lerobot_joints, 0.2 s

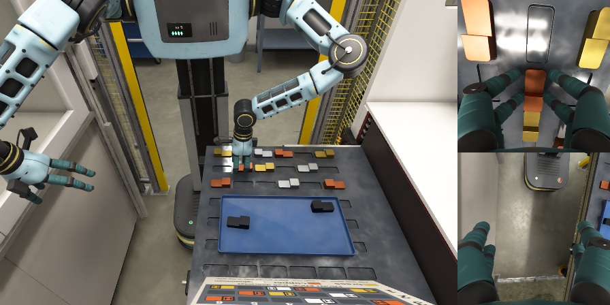R joints 109 -11 136 72 52 80 45, 490 -325 234, -27 21 -94, -2 97 23, 112, tips 19 -66 131, 19 66 131, -19 66 131, -19 -66 131. L joints 69 39 -122 119 -132 59 -87, 276 118 34, 0 -5 -100, -100 4 0, 36, tips 18 27 131, 19 -26 131, -19 -20 130, -19 21 130. Torso joints 812. Base. Camera 910 37 721, -71 5 -70, 8 100 -1
{"right_j1.pos": 109.3, "right_j2.pos": -10.7, "right_j3.pos": 136.2, "right_j4.pos": 72.1, "right_j5.pos": 52.4, "right_j6.pos": 79.6, "right_j7.pos": 44.6, "right_grip.pos": 100, "right_thumb_x.pos": 18.6, "right_thumb_y.pos": -65.9, "right_thumb_z.pos": 131.1, "right_index_x.pos": 18.6, "right_index_y.pos": 65.8, "right_index_z.pos": 131.2, "right_middle_x.pos": -18.6, "right_middle_y.pos": 65.8, "right_middle_z.pos": 131.2, "right_ring_x.pos": -18.6, "right_ring_y.pos": -65.8, "right_ring_z.pos": 131.2, "left_j1.pos": 68.6, "left_j2.pos": 39.0, "left_j3.pos": -122.4, "left_j4.pos": 118.7, "left_j5.pos": -131.7, "left_j6.pos": 58.9, "left_j7.pos": -86.5, "left_grip.pos": 33, "left_thumb_x.pos": 18.5, "left_thumb_y.pos": 27.0, "left_thumb_z.pos": 131.0, "left_index_x.pos": 18.6, "left_index_y.pos": -25.6, "left_index_z.pos": 131.1, "left_middle_x.pos": -18.6, "left_middle_y.pos": -20.2, "left_middle_z.pos": 130.4, "left_ring_x.pos": -18.6, "left_ring_y.pos": 20.5, "left_ring_z.pos": 130.5, "t1.pos": 812.1, "forward.pos": 0.0, "left.pos": 0.0, "turn_left.pos": 0.0}

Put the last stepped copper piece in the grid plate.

{"right_j1.pos": 109.3, "right_j2.pos": -10.7, "right_j3.pos": 136.2, "right_j4.pos": 72.1, "right_j5.pos": 52.4, "right_j6.pos": 79.5, "right_j7.pos": 44.6, "right_grip.pos": 100, "right_thumb_x.pos": 18.6, "right_thumb_y.pos": -65.8, "right_thumb_z.pos": 131.2, "right_index_x.pos": 18.6, "right_index_y.pos": 65.7, "right_index_z.pos": 131.2, "right_middle_x.pos": -18.6, "right_middle_y.pos": 65.7, "right_middle_z.pos": 131.2, "right_ring_x.pos": -18.6, "right_ring_y.pos": -65.7, "right_ring_z.pos": 131.2, "left_j1.pos": 68.5, "left_j2.pos": 38.9, "left_j3.pos": -122.4, "left_j4.pos": 118.6, "left_j5.pos": -131.8, "left_j6.pos": 58.9, "left_j7.pos": -86.4, "left_grip.pos": 33, "left_thumb_x.pos": 18.5, "left_thumb_y.pos": 26.8, "left_thumb_z.pos": 131.1, "left_index_x.pos": 18.6, "left_index_y.pos": -26.1, "left_index_z.pos": 131.5, "left_middle_x.pos": -18.6, "left_middle_y.pos": -6.3, "left_middle_z.pos": 125.5, "left_ring_x.pos": -18.6, "left_ring_y.pos": 6.7, "left_ring_z.pos": 125.5, "t1.pos": 812.2, "forward.pos": 0.0, "left.pos": -0.1, "turn_left.pos": 0.0}
